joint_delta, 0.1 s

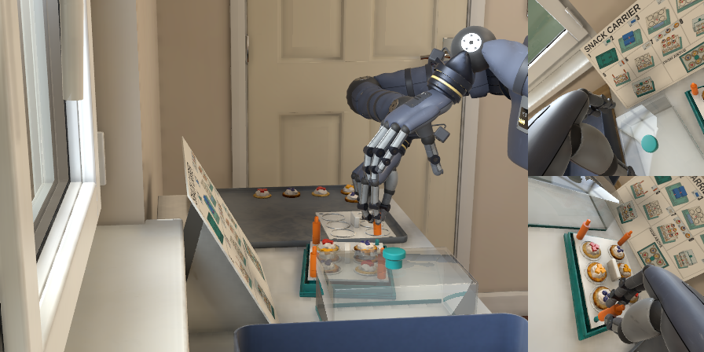R joints 75 29 -86 120 45 -74 61, 459 10 873, 0 0 -100, 84 53 0, 7, tips 15 36 124, 23 58 125, 6 59 125, -10 43 56, -21 42 51. L joints 94 69 -72 111 74 -82 42, 534 321 1052, 0 0 -100, -100 0 0, 96, tips 15 12 123, 21 -106 124, 4 -106 125, -13 -107 122, -28 -104 102. Torso joints 626. Base. Camera 1061 1617 1411, -21 -94 -26, -98 22 0

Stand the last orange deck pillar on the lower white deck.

R490510499508482512505493t500510497i499497499m500493497r500500500l500500500 B500500500
